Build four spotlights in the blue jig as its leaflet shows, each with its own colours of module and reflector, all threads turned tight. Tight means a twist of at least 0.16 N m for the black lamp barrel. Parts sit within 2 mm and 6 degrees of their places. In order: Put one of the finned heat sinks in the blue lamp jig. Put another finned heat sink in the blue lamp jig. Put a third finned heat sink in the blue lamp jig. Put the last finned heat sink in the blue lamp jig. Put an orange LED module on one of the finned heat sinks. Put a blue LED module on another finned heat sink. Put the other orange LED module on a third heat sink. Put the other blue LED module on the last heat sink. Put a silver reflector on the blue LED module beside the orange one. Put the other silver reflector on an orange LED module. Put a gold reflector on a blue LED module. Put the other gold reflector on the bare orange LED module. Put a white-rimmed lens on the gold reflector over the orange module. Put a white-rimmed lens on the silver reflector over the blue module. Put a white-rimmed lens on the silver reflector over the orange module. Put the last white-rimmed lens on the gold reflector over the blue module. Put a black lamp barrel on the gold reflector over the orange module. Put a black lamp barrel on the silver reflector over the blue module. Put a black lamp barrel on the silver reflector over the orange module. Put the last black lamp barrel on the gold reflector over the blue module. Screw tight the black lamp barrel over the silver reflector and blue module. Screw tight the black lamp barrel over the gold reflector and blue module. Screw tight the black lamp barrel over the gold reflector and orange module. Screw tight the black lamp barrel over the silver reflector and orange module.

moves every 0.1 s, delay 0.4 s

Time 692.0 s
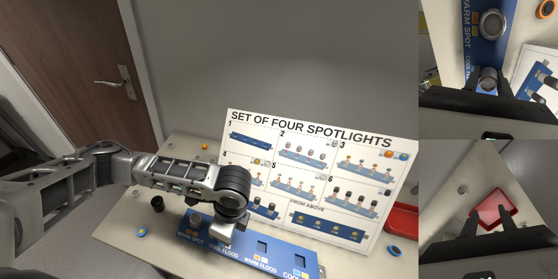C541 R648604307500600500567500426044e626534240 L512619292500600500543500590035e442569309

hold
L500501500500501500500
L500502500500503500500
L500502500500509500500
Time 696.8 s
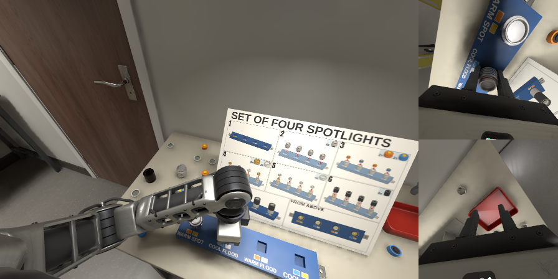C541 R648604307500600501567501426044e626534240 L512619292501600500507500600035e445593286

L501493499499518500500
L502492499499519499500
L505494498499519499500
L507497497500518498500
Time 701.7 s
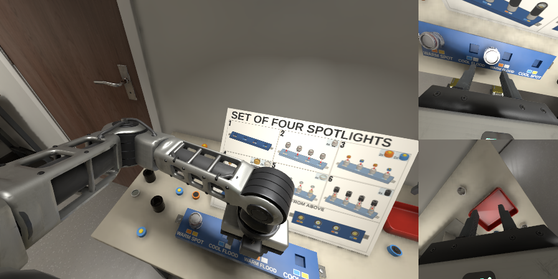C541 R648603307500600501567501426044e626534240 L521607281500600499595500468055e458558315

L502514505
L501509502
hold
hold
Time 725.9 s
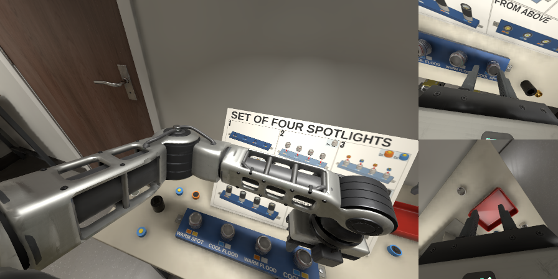C541 R648604307500600501567501426044e625534240 L551606279501600502595500470042e485556306

L453495530502516499500e443489513
L454498531502515499500e442488508
L455500532502515499500
L456503533502516499500
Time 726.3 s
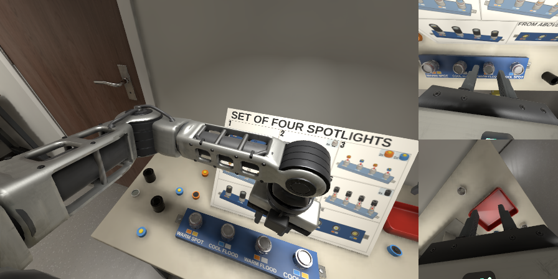C541 R648603307500600501567501426044e626534240 L532598290504600504585499447042e467551315

L459505535502516499500
L461508538502516498500
L466511542502517498500
L472514545502518498500
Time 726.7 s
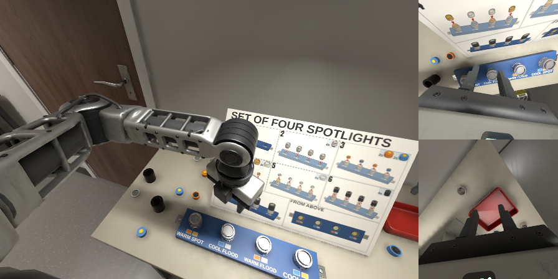C541 R648604307500600501567501426044e626534240 L513598304507600506570499429042e442547319

L481518546501518497500
L490522547501518497500
L499523541502517497500
L506521529502515497500
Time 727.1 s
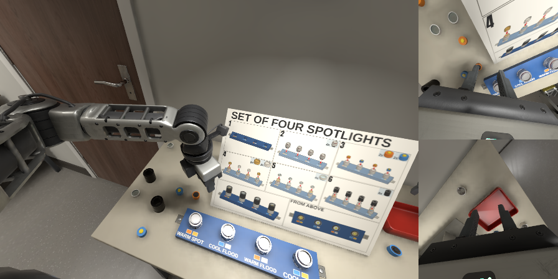C541 R648604307500600501567501426044e626534240 L497602321512599507551500414042e421545314

L509518518502511497500
L510514509501507498500e510505503
L507509504e508501503
L504504502
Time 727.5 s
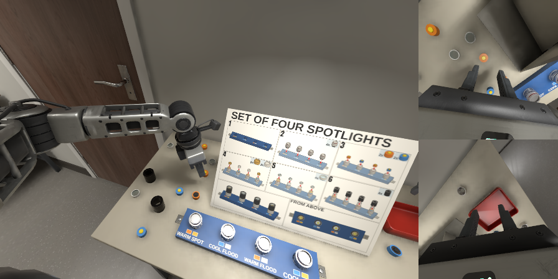C541 R648604307500600501567500426044e626534240 L494611339518598504528499404042e416547312

hold
hold
hold
hold
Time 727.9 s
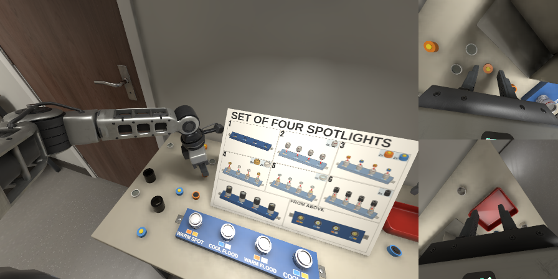C541 R648604307500600501567501426044e626534240 L497616343520598503519499402042e420549313

L500508499
L500515499
L500515499
L500509500
hold
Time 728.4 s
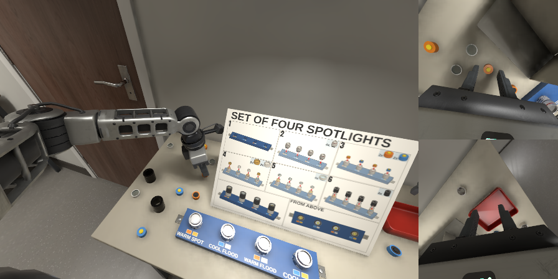C541 R648604307500600501567501426044e626534240 L497616343520598504520500402042e421549313

hold
L500500500500500500477
hold
hold
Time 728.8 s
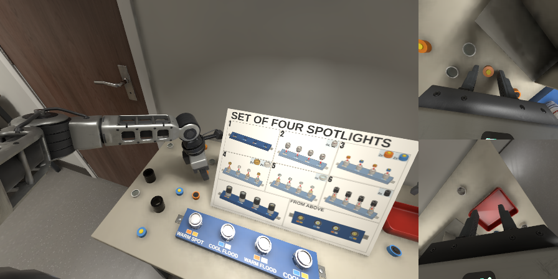C541 R648604307500600501567500426044e626534240 L497622343520598504520500402042e421552313

hold
hold
L500500500500500500494
hold
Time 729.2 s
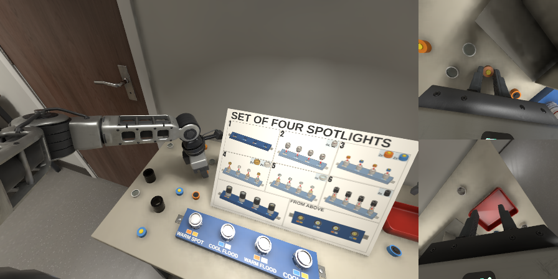C541 R648604307500600501567501426044e626534240 L497622343520598504520500402023e421552313

hold
L500487499500502500500
L499475496500504499500
L497469485500508499500
L495470472500511500500
L494473461500513500500
L493477453500514500500
L494481449499514500500e484490494
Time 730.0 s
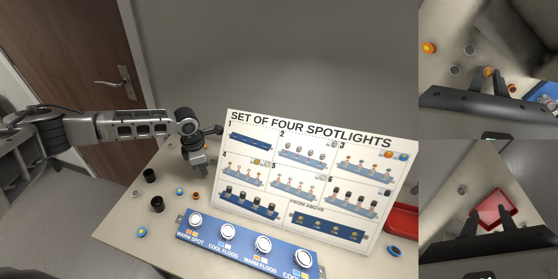C541 R648604307500600501567501426044e626534240 L497615341521598503516500401023e420550313

L495485448499514500500e489490496
L495490449499514501500e493496497
L495495453500514501500e496502497
L497504463499513500500e499504498
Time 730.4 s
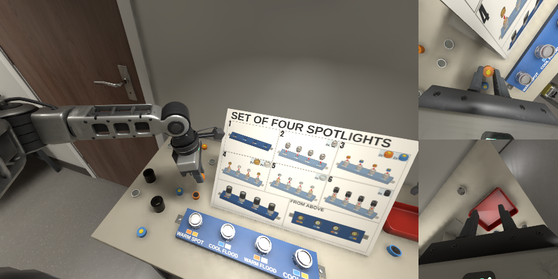C541 R648604307500600501567501426044e626534240 L494604324522598500496501400023e413545310

L498512475499511500500
L499517488500507500500
L500516496500503500500
L500510500
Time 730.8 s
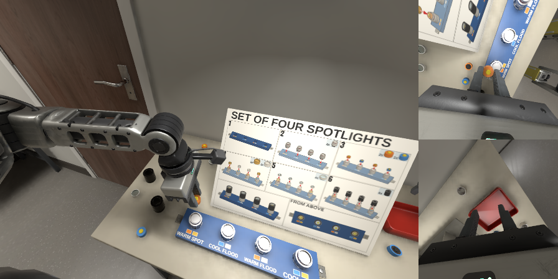C541 R648604307500600501567501426044e626534240 L492600303521598495476500403023e409543309

L500504500
L500501500
hold
hold
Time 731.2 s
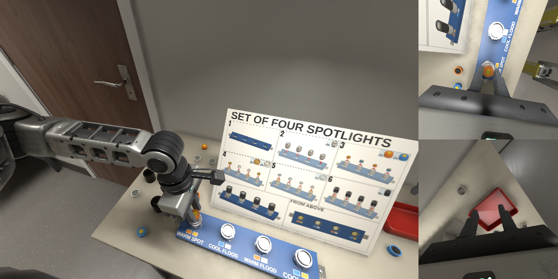C541 R648604307500600501567500426044e626534240 L492607299520598493467500405023e409546308

L500503500
L499505499
L499506499
L499506500
L500506500
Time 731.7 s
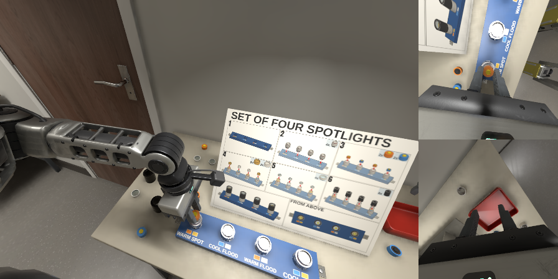C541 R648604307500600501567500426044e626534240 L492607299520598493468500405023e409547308

L500505500
hold
hold
L500501500500500501515
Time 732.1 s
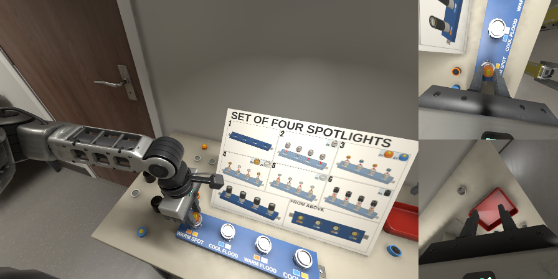C541 R648604307500600501567501426044e626534240 L491610298520598493468500405023e409548308

hold
L500500501500500500500
hold
L500499500
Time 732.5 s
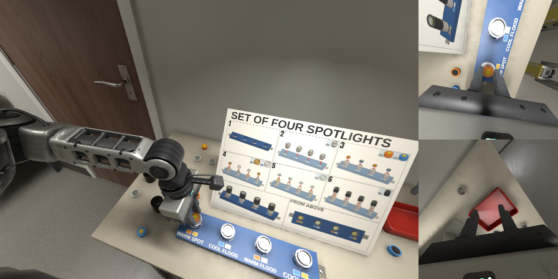C541 R648604307500600501567501426044e626534240 L492610298520598493468500405023e409548308

L500493500500499500500
L500486500500497500500
L499484501500493501500
L498486503501488502500
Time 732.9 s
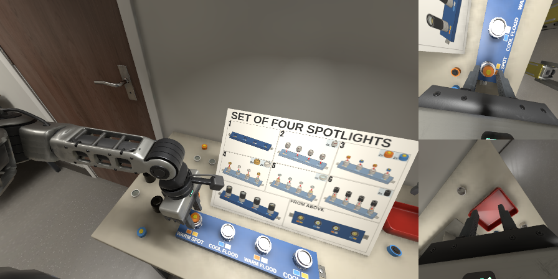C541 R648604307500600501567500426044e626534240 L492611298520598493468499405038e409548308

L497489505501484502500
L496493507500482502504
L495495509500482503500
L494497510500482503500
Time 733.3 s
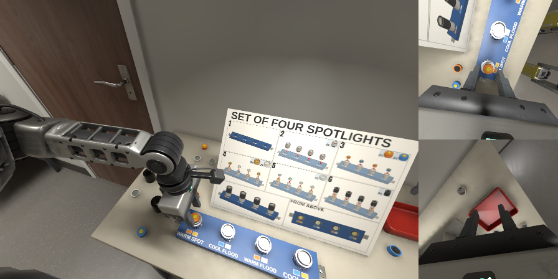C541 R648604307500600501567501426044e626534240 L491605299519598494475499403038e409546308

L493499510500482502500
L492500510500482502500
L492501511500482503500
L493502511499482503500
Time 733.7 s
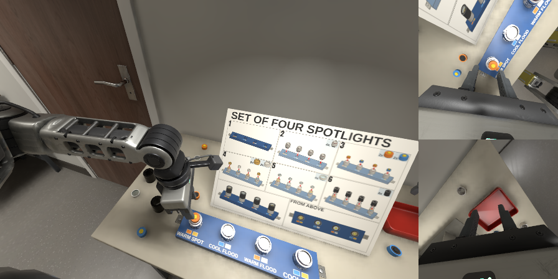C541 R648604307500600501567500426044e626534240 L489602302516599500501500400042e409545308

L492504511499482502500e498497499
L492504511499482502500
L492504512499482502500
L492504512499482502500
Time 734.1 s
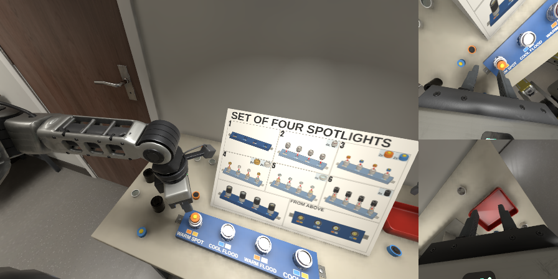C541 R648604307500600501567501426044e626534240 L486602307512599503527500404042e407545307

L492505511499482502500
L492506511498482502500
L492507512498482502500
L493507512498482502500
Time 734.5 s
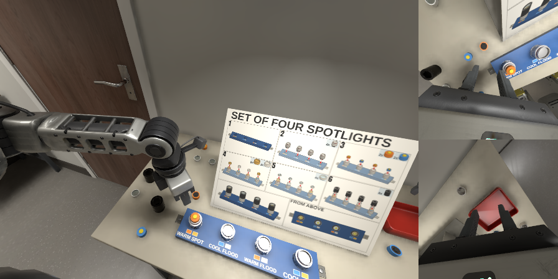C541 R648604307500600501567500426044e626534240 L483604311508600504552499415042e406544307

L493508511499482502500
L494509511498482502500
L495510511498483501500
L496511510498483501500
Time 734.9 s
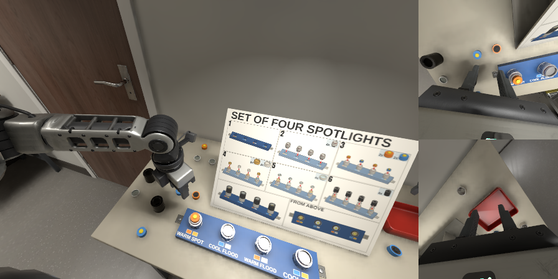C541 R648604307500600501567501426044e626534240 L479607316504600503573499432042e406545306

L498511508499485501500
L499511507499488501500
L500511506499493500500
L500510505500497500500
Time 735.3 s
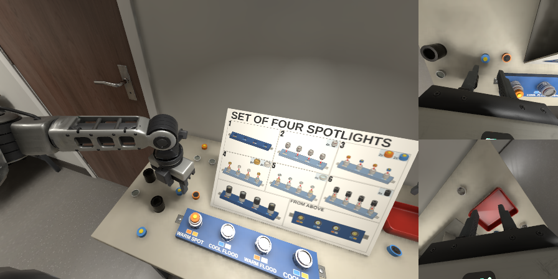C541 R648604307500600501567501426044e626534240 L477611321501600501588499453042e406547306

L500506503500499500500
L500503501
hold
hold
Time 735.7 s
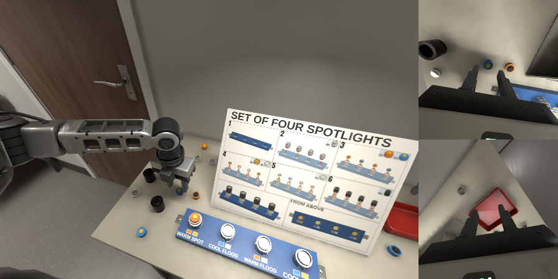C541 R648604307500600501567500426044e626534240 L477615324500600500594500467042e407549306

hold
L500508500
L500515500
L500514500
L501508500e502500501
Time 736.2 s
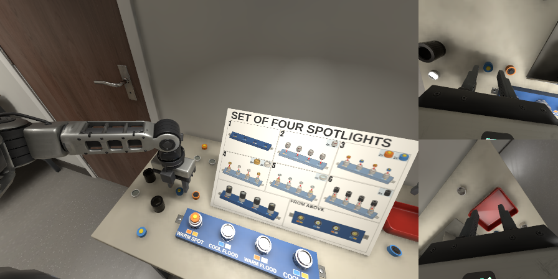C541 R648604307500600501567500426044e626534240 L477617324500600500595500467042e408550306

hold
hold
hold
L500500500500500500477
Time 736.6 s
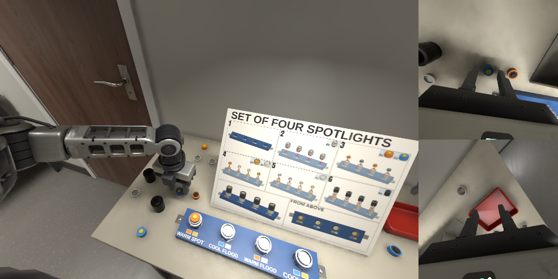C541 R648604307500600501567500426044e626534240 L477621324500600500595500467042e408552306

hold
hold
hold
hold
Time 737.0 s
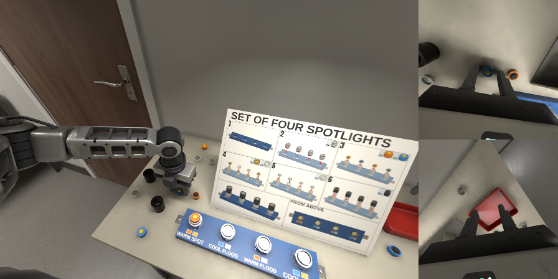C541 R648604307500600501567501426044e626534240 L477622325500600500595500467042e409552306

L500500500500500500494
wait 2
L500489500
L502478498
L510471491
L518472483
L527475476
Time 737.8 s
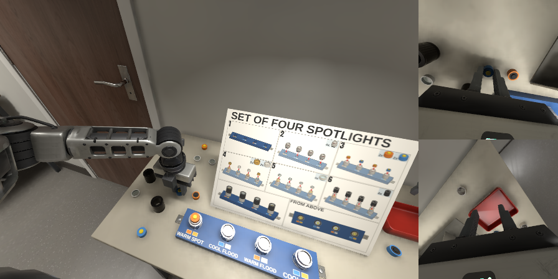C541 R648604307500600501567500426044e626534240 L477622325500600500595500467023e409552306

L532479472
L535482469e532501516
L536485467e537501516
L536488466
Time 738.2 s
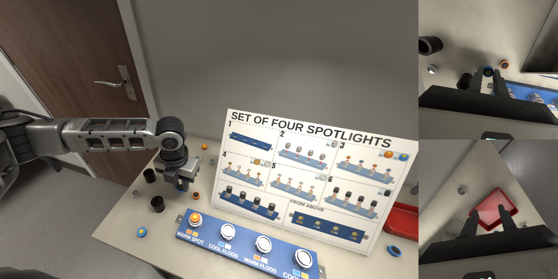C541 R648604307500600501567500426044e626534240 L481611321500600500595500467023e410549308

L535490467
L533493470
L530498473
L522507479
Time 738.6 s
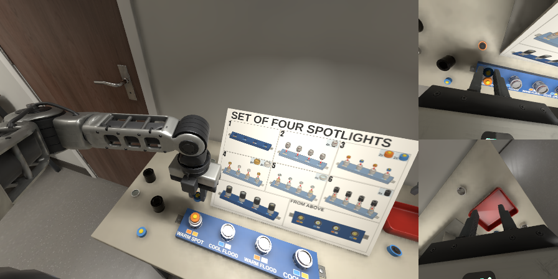C541 R648604307500600500567500426044e626534240 L495603308500600500595500467023e423549314

L514514486
L507516494
L503515498
L500509500
